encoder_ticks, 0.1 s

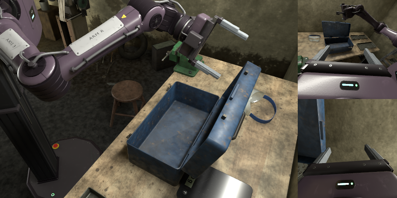R joints 69 61 -52 89 -43 -73 4, 680 -502 454, 65 -70 -29, 39 -1 92, 110. L joints 49 53 -14 136 -64 12 -76, 403 29 501, 28 -89 -35, -92 -35 16, 110. Torso joints 904. Camera 362 -947 786, 17 71 -69, 97 -24 -1
2832,2742,1456,3066,1561,1217,2091,110,2602,2653,1884,3594,1319,2184,1188,110,904

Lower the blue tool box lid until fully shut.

2798,2646,1547,2973,1590,1153,2195,110,2601,2653,1885,3595,1319,2185,1189,110,904
